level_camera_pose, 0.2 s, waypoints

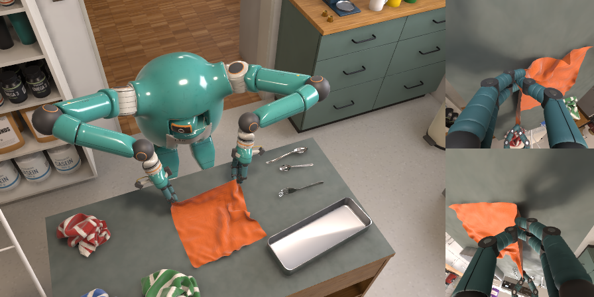R -188 1173 780, 32 93 -18, -30 28 91, 0, tips 0 0 144, 12 1 146, -12 0 146. L 49 1172 865, -14 93 -33, 31 -28 -91, 0, tips 0 1 143, 12 1 146, -12 -2 146. Base. Camera 2101, -1 76 66, 100 1 0
R453793445532593482470528591000t500500500i500500500m500500500 L512793466486593467531472409000t500500500i500500500m500500500 B500500500

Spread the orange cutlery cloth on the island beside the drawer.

R451797450531594484469525592000t500524484i500481489m500482489 L511797471485594470531475408000t500478485i500519489m500520488
